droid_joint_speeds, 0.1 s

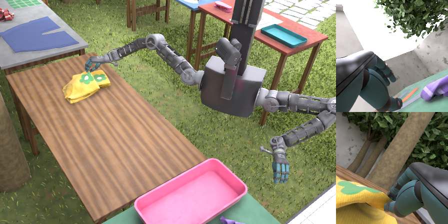R joints 37 123 -114 65 88 48 51, 84 -968 110, 47 -45 -76, 54 -54 65, 2, tips 16 35 125, 21 53 126, 7 53 127, -12 47 122. L joints 3 106 -27 142 -24 -68 121, 502 382 157, 80 19 -56, -55 -14 -83, 36, tips 15 -21 125, 21 -72 125, 4 -72 125, -12 -72 122. Torso joints 172. Base. Camera 1626 243 1335, -72 -28 -63, -41 91 6

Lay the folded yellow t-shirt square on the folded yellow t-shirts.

[-0.03, 0.03, -0.10, -0.02, -0.08, 0.07, 0.11, 1.00, 0.000, 0.000, 0.000, 0.000, 0.000, 0.000, 0.000, 0.000, 0.000, 0.000, 0.000, 0.000, 0.00, 0.00, 0.00, 0.00, 0.00, 0.00, 0.00, 0.63, 0.000, 0.000, 0.000, 0.000, 0.000, 0.000, 0.000, 0.000, 0.000, 0.000, 0.000, 0.000, 0.000, 0.000, 0.000, 0.00]
